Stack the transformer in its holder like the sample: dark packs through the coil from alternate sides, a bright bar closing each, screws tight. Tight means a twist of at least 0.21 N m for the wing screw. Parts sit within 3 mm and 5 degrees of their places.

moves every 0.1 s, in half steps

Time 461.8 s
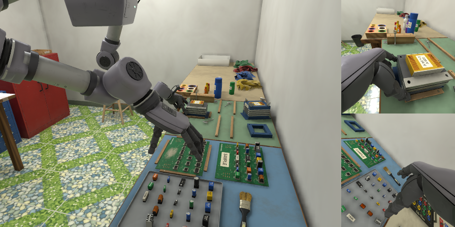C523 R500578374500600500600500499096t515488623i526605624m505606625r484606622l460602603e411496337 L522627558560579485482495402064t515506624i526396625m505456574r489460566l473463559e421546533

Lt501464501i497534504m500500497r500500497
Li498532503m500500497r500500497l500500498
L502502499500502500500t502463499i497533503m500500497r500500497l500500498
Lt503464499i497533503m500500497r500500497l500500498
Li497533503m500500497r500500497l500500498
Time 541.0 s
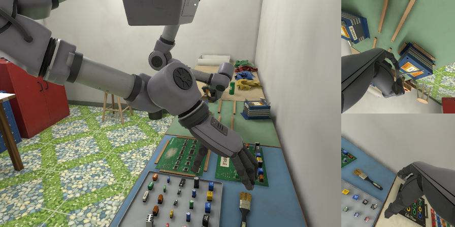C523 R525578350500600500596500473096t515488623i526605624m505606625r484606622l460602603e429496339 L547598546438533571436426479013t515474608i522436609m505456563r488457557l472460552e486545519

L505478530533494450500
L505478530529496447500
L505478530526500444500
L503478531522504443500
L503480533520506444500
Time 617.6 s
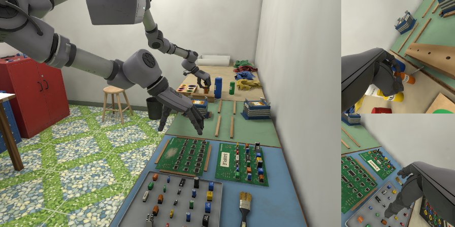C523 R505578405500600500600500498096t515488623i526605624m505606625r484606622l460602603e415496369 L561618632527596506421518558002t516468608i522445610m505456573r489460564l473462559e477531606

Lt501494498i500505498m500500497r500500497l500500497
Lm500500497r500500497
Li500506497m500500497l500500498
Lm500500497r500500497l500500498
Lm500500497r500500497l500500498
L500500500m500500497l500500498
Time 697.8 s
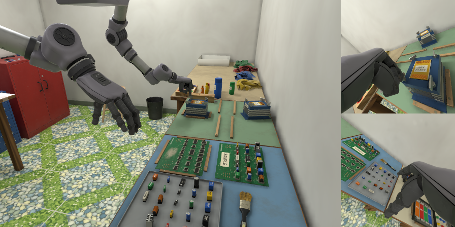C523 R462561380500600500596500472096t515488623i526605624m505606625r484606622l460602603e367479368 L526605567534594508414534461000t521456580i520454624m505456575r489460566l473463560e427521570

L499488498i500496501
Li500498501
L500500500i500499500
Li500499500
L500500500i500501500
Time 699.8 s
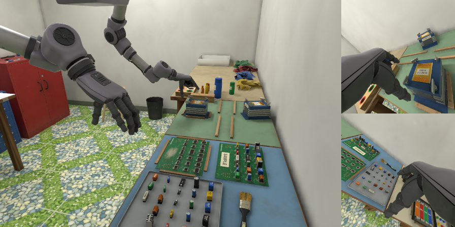C523 R462561380500600500596500472096t515488623i526605624m505606625r484606622l460602603e367479368 L526602567534594508414534461065t515508624i525399626m505456575r489460566l473463560e425520570

hold
hold
hold
hold
L496492499496494499500
L491486499490488502500
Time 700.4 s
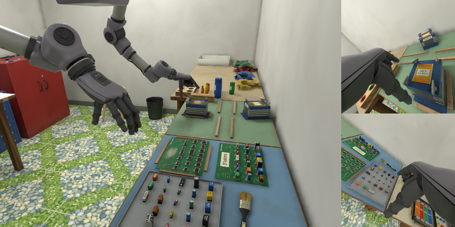C523 R462561380500600500596500472096t515488623i526605624m505606625r484606622l460602603e367479368 L526601567534594507415534459070t515512623i526397625m505456575r489460566l473463560e424519570

L484486497484480502500
L480488497478474499500
L475490496474468499500
L475490496473466497500
L477492496475468494500
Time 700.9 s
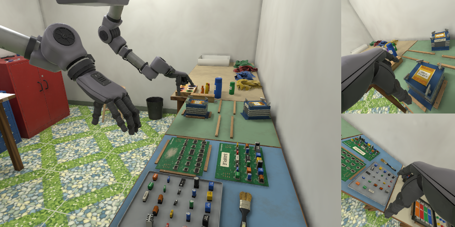C523 R462561380500600500596500472096t515488623i526605624m505606625r484606622l460602603e367479368 L520597565534594494431521430070t515512623i526397625m505456575r489460566l473463560e418518567

L480496497479474495500
L487498498486480497500
L491498499492488496500
L496498499
hold
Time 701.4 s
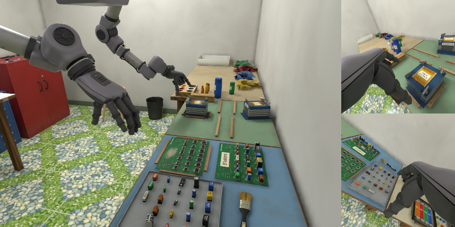C523 R462561380500600500596500472096t515488623i526605624m505606625r484606622l460602603e367479368 L517596565538592490441515421070t515512623i526397625m505456575r489460566l473463560e415517565

hold
hold
B498499500
B488495500
B474490501
B466487502
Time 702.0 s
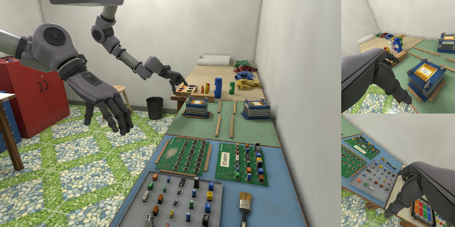C523 R455561379500600500596500473096t515488623i526605624m505606625r484606622l460602603e361479367 L509596564538592490441515421070t515512623i526397625m505456575r489460566l473463560e409517564

B470488501
B483493500
hold
hold
hold
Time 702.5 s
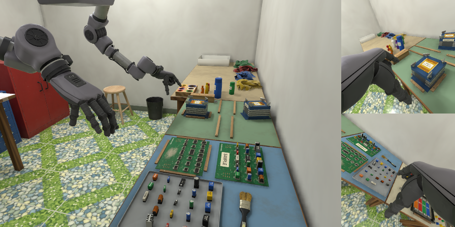C523 R448561378500600500596500473096t515488623i526605624m505606625r484606622l460602603e353479366 L503596564538592490441516420070t515512623i526397625m505456575r489460566l473463560e400517564

hold
hold
hold
hold
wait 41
L505502507498506501500t500494501i500502500
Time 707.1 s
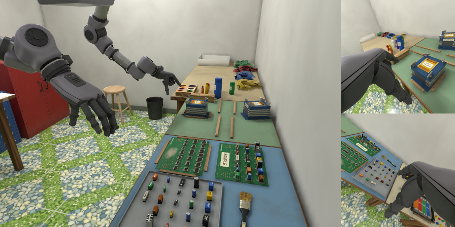C523 R448561378500600500596500473096t515488623i526605624m505606625r484606622l460602603e353479366 L502597564538592490441515421070t515512623i526397625m505456575r489460566l473463560e401517564

L512506515495514504500t500491501i500505500
L520510527491522505500t500491501
L529514532489530506500t499494500i500500499
L537518544486540509500t499494500
L541520549484546510500t500494500
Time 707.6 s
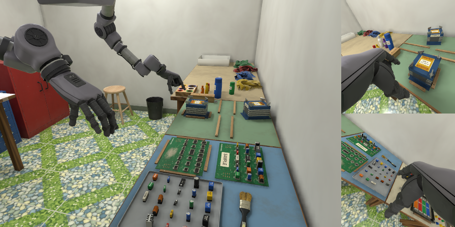C523 R448561378500600500596500473096t515488623i526605624m505606625r484606622l460602603e353479366 L510601572526592471420504440054t515500624i525406628m505456575r489460566l473463560e410512579

L532514541488536507500t500494500i501492498
L520508527491522505500t500494500
L515506518493516505500t500494500e515504507
L516506520495516504500t500495500e516506503
Re501498497 L515508518496516506500t500495500e520502508
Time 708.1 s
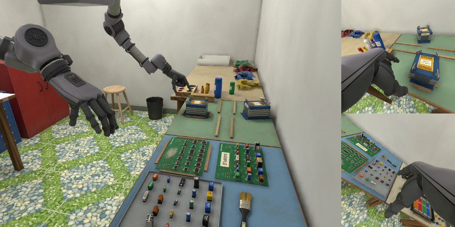C523 R448561378500600500596500473096t515488623i526605624m505606625r484606622l460602603e352479367 L515603578516590460409498458049t515491624i526398626m505456575r489460566l473463560e421510587

Re502498495 L515508518496516508500t500496500e524496514
L515510518495516508500t500496500e527492516
Re501500497 L515510518494518507500t500496500e530486523
Re495506508 L518510519494520507500e539476531
Re495506510 L516510522493518505500t500497500e547468536
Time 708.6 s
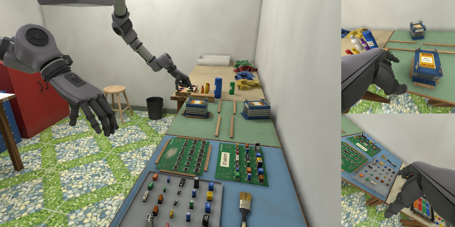C523 R448561378500600500596500473096t515488623i526605624m505606625r484606622l460602603e353478365 L519605583502589454404489474044t515486624i526398625m505456575r489460566l473463560e432510591

Re495504508 L520514518492518503500e554466536
Re496504508 L526528507492516501500t500498500e560480523
Re496504508 L533540497493514498500e565492508
Re496504508 L532546484495510498500e556498503
Re496504508 L528546479t500499500e544494503
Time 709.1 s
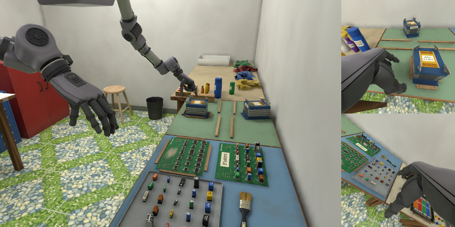C523 R448561378500600500596500473096t515488623i526605624m505606625r484606622l460602603e353478365 L525613583495587451402486486042t515484624i526398625m505456575r489460566l473463560e446518583

Re496504508 L527546480e539494501
Re496504508 L526546478e539494501
Re496504508 L524546478e539492501
Re496504508 L518546480i500504501m500500499r500500499e536490504
Re496504508 L512540485497500499500t500491499i499513503m500500497r500500497l500499498e528484513
